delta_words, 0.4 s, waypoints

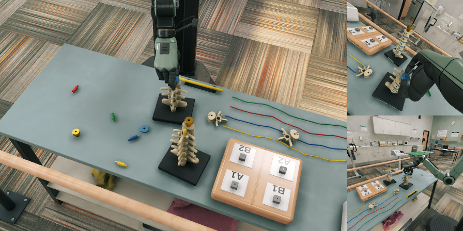R 11 927 835, 17 98 -7, -18 -4 -98, 13, tips 22 33 129, 23 77 131, 8 53 78, -14 51 69. Base. Camera 1097, 0 81 59, 100 -1 0

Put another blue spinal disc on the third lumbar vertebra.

R down 6 tipaway 0 close 13t499503498i501495498m500500499r500500500
